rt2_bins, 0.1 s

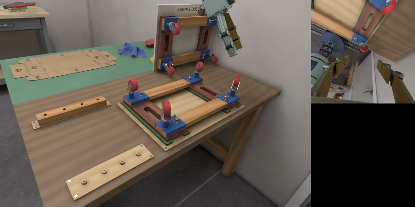R 792 -382 1069, -54 -22 -81, 38 -93 0, 110. Base. Camera 358 417 1297, 64 -55 -54, -62 -78 7

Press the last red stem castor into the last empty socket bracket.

1 128 128 128 128 128 128 96 128 128 128
